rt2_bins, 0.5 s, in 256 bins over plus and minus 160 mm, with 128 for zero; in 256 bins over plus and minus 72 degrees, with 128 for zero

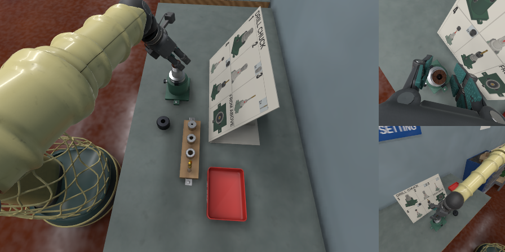R 771 161 174, 47 24 -85, 47 -88 0, 52. Camera 729 -357 668, 8 44 -89, 99 -15 1

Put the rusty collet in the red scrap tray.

0 127 127 128 128 128 128 255
